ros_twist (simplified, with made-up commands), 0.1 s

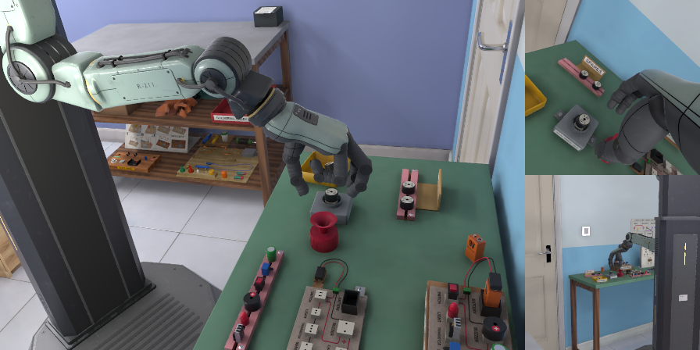R 506 225 88, 7 6 -100, 84 53 9, 63, tips 20 16 148, 31 97 150, 8 98 149, -13 49 79. Base. Camera 897 -296 529, -61 58 -53, 73 67 -10

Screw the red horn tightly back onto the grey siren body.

twist: {linear: {x: 0.062, y: -0.098, z: 0.000}, angular: {x: -0.04, y: 0.21, z: 0.61}}
gripper: {position: 0.066}
thumb: {thumb_x: 0.000, thumb_y: 0.000, thumb_z: 0.000}
index: {index_x: 0.000, index_y: 0.000, index_z: 0.000}
middle: {middle_x: 0.000, middle_y: 0.000, middle_z: 0.000}
ring: {ring_x: 0.000, ring_y: 0.000, ring_z: 0.000}
cmd_vel: {linear: {x: 0.000, y: 0.000}, angular: {z: 0.00}}
